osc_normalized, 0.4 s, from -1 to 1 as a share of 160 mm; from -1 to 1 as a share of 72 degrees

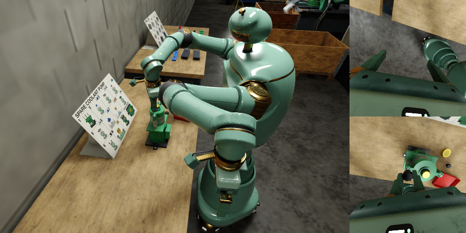R 470 110 265, 0 1 -100, 36 -93 0, 25. L 205 580 360, 0 0 -100, 0 -100 0, 110. Base. Camera 299 899 853, 7 -78 -63, -99 -10 2

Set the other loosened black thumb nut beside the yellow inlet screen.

[0.014, -0.287, 0.097, 0.000, -0.001, -0.249, 0.99, 0.000, 0.000, 0.000, 0.000, 0.000, 0.000, -1.00, 0.000, 0.000, 0.000]
